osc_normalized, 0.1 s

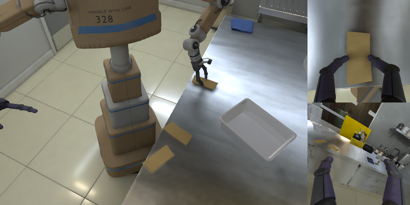R 371 -480 1074, 73 68 -7, 64 -65 42, 126, tips 0 -74 146, 0 74 147. L 202 433 827, 34 31 -89, 69 -73 0, 47, tips 0 31 146, 0 -33 147. Camera 1054 -179 1809, -61 22 -76, 33 94 1

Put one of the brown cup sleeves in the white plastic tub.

[0.000, 0.000, 0.000, 0.000, 0.000, 0.000, -1.00, 0.000, 0.000, 0.000, 0.000, 0.000, 0.000, 0.000, 0.002, 0.059, 0.000, 0.000, 0.000, 0.49, 0.000, 0.000, 0.000, 0.000, 0.000, 0.000]
